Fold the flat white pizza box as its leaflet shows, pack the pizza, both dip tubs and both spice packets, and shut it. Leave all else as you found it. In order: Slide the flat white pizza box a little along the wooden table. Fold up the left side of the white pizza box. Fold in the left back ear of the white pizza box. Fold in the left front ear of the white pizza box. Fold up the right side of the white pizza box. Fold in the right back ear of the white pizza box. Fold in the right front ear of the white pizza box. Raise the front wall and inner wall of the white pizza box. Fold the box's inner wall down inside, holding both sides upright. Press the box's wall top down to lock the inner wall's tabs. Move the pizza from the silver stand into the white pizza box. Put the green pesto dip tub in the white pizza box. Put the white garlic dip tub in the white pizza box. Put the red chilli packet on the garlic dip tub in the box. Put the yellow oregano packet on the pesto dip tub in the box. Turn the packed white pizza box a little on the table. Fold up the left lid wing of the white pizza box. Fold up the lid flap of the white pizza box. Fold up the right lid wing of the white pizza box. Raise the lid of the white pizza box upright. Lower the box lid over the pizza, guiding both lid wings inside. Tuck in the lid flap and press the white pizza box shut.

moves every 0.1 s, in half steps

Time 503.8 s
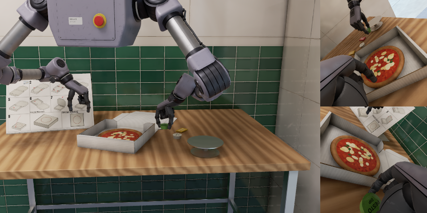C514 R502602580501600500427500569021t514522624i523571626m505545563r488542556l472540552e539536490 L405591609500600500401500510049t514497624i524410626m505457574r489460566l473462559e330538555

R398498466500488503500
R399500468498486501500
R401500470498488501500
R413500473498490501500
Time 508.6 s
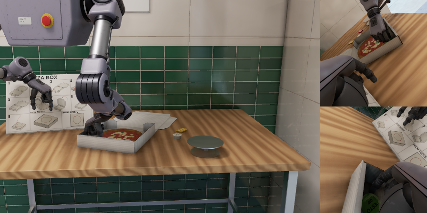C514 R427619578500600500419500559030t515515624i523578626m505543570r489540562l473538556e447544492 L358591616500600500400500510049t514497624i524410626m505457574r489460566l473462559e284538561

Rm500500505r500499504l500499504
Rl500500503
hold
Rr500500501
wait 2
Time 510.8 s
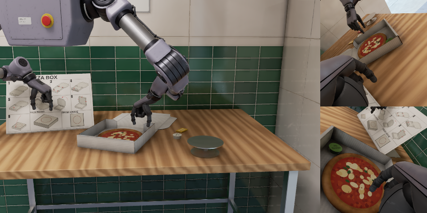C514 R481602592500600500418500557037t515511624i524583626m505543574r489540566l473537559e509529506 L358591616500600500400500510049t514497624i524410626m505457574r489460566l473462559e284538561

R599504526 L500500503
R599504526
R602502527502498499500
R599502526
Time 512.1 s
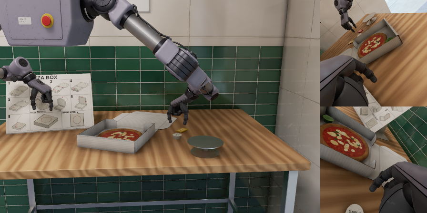C514 R520603602500600500417500556037t515511624i524583626m505543574r489540566l473537559e518528522 L358591616500600500400500510049t514497624i524410626m505457574r489460566l473462559e285538561

R497544500
R496564501
R496572501499498498500
R497556500
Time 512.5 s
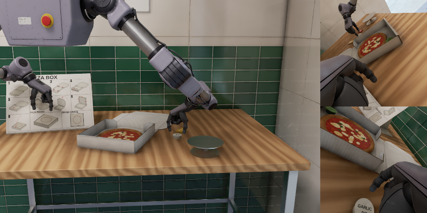C514 R520614602500600500417500556037t515511624i524583626m505543574r489540566l473537559e512537527 L358591616500600500400500510049t514497624i524410626m505457574r489460566l473462559e285538561

R500536500
R500516500500500500500
hold
R500500500
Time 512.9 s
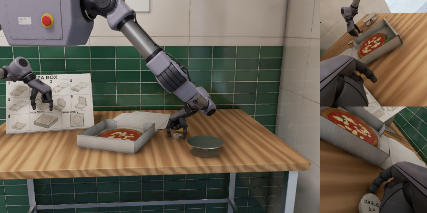C514 R520620602500600500417500556037t515511624i524582626m505543574r489540566l473537559e509540529 L358591616500600500400500510049t514497624i524410626m505457574r489460566l473462559e285538561

Rt500503500i500499500
Rt500506500i500495500
Rt500509500i499492500
Rt500511500i499489500
Rt500502500i500495500
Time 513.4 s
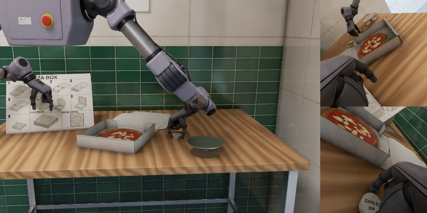C514 R520620602500600500417500556023t515521624i523574626m505543574r489540566l473537559e509540529 L358591616500600500400500510049t514497624i524410626m505457574r489460566l473462559e285538561

Rt500503499i499494499m500500499r500500499
Rt500508499i499490498m500500497r500500497l500500498
Rt501512498i499488497
Rm500500497r500500497l500500497
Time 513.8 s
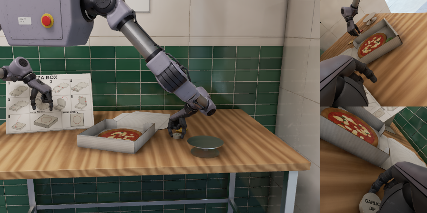C514 R520620602500600500417500556021t514521624i523571625m505543571r489540563l473537557e509540529 L358591616500600500400500510049t514497624i524410626m505457574r489460566l473462559e285538561

Rt502512498i499489498m500500497r500500497
Rm500500497l500500498
Rm500500497r500500497l500500498
Rm500500497l500500498
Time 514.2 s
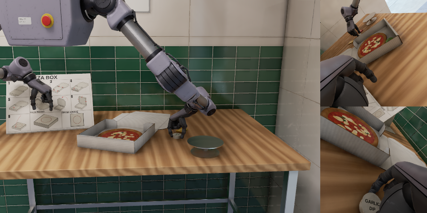C514 R520620602500600500417500556020t514522624i523571626m505543567r489540560l473538555e509540529 L358591616500600500400500510049t514497624i524410626m505457574r489460566l473462559e285538561

Rm500500497r500501497l500501498
R500494500
R500486500i499489497m500501497r500501498l500501498
R500468500
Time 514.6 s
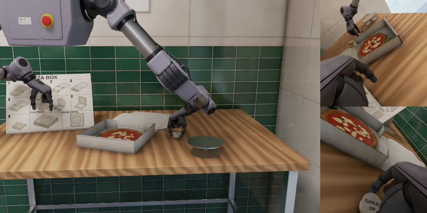C514 R520619602500600500417500556021t514522624i523571626m505544564r488541557l473538553e510539528 L358591616500600500400500510049t514497624i524410626m505457574r489460566l473462559e285538561

R499450498
R493438493m500501499r500501499l500501499
R480438485500496500500
R457452474498492501500
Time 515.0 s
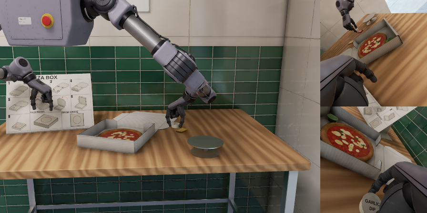C514 R517605600501600500416501554021t514522624i523571625m505545562r488542556l472540551e516530521 L358591616500600500400500510049t514497624i524410626m505457574r489460566l473462559e285538561

R439470465500490503500
R425486455501488502500
R420496449501488502500
R417498448500488500500
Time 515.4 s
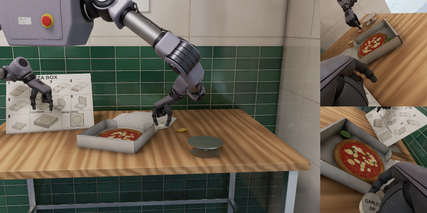C514 R500602590501600500411501547021t514522624i523571625m505545562r488542556l472540551e518522512 L358591616500600500400500510049t514497624i524410626m505457574r489460566l473462559e285538561

R414498448498486501500
R413498446500486503500
R416498446501486502500
R417498448498486501500
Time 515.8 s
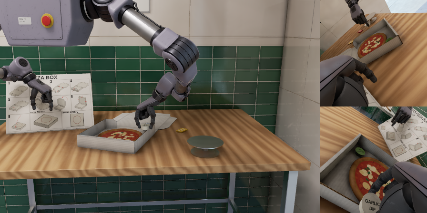C514 R481602578501600500407501537021t514522624i523571625m505545562r488542556l472540551e516518504 L358591616500600500400500510049t514497624i524410626m505457574r489460566l473462559e285538561

R417498448498486501500
R422498452500488503500
R433500457500490503500
R451500468498492501500
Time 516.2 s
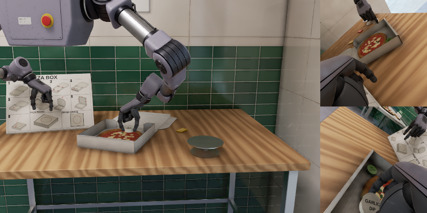C514 R465602568500600500404500529021t514522624i523571625m505545562r488542556l472540551e509521496 L358591616500600500400500510049t514497624i524410626m505457574r489460566l473462559e285538561

R466500480500494500500
R484500491
hold
hold
hold
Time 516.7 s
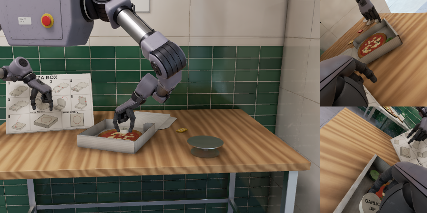C514 R462602567501600500404501527021t514522624i523571625m505545562r488542556l472540551e505522494 L358591616500600500400500510049t514497624i524410626m505457574r489460566l473462559e285538561

hold
R500516500
R500536500
R499552498
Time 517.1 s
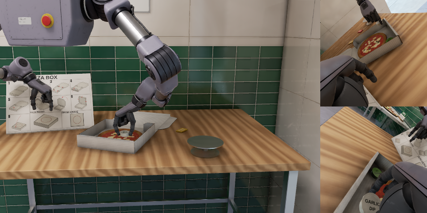C514 R462607567500600500404500527021t514522624i523571625m505545562r488542556l472540551e501525493 L358591616500600500400500510049t514497624i524410626m505457574r489460566l473462559e285538561

R500560500
R500556500
R500544500
R502530499
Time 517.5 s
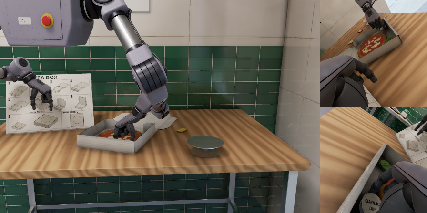C514 R462618566500600500404500527021t514522624i523571625m505545562r488542556l472540551e491534494 L358591616500600500400500510049t514497624i524410626m505457574r489460566l473462559e285538561

R500518500t502509498i499492498r500501500
Rt501503500i500497500r500501500
R500502500t500499500i500501500r500499500
Rr500499500
